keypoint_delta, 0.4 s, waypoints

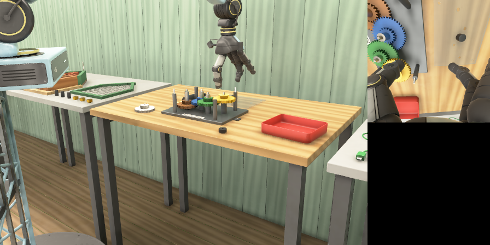R 175 264 1379, 3 100 3, 70 -4 71, 101, tips 0 -68 176, 30 125 157, 0 56 178, -30 125 157. Base. Camera 387, -1 30 95, 100 3 0

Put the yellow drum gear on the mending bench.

R486478452539498506454501497t500513500i500499500m500482488r500500500 B500500500
